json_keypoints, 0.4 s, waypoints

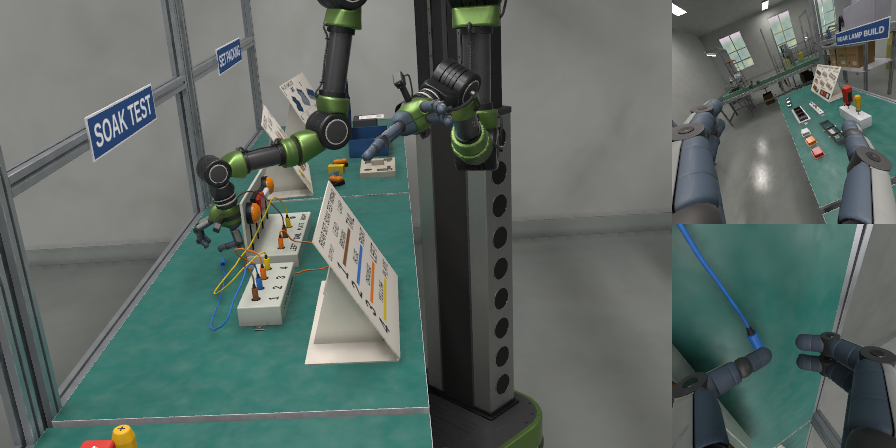R 491 -375 856, 21 -46 -86, 65 -60 47, 23, tips 0 -21 130, 12 20 131, -12 19 131. L 572 463 1277, 81 58 -7, 50 -75 -43, 126, tips 0 75 145, 12 -74 147, -12 -74 147. Base. Camera 1466 1337 1556, -60 -73 -32, -75 66 -9
{"right": {"points": [466.2, -319.6, 959.8, 477.1, -361.8, 845.9, 505.0, -387.5, 866.3], "thumb": [0.0, -20.7, 129.7], "index": [11.5, 19.6, 130.5], "middle": [-11.5, 19.4, 130.6]}, "left": {"points": [474.4, 394.0, 1285.7, 608.3, 408.5, 1245.8, 535.5, 518.4, 1308.7], "thumb": [0.0, 75.2, 145.4], "index": [11.5, -74.1, 146.5], "middle": [-11.5, -74.1, 146.5]}, "base": [0.0, 0.0, 0.000]}

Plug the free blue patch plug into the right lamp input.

{"right": {"points": [437.3, -325.3, 957.8, 457.6, -366.1, 844.6, 488.3, -387.6, 866.2], "thumb": [0.0, -20.3, 129.9], "index": [11.5, 19.7, 130.6], "middle": [-11.5, 19.9, 130.7]}, "left": {"points": [475.3, 392.3, 1286.0, 609.2, 406.7, 1246.1, 536.4, 516.7, 1308.9]}, "base": [0.4, -0.2, 0.000]}
